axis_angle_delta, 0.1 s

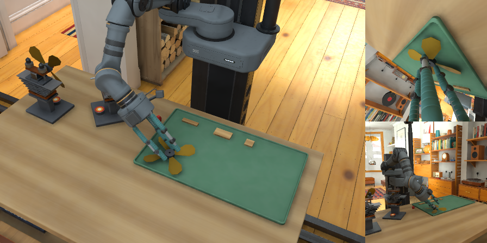R 509 61 34, 0 71 -71, 0 -71 -71, 45. Base. Camera 1233 449 899, -67 -32 -67, -45 89 3

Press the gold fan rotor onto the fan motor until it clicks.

position: 0.0 0.0 0.0; gripper: 3.0
base: 0.0 0.0 0.0
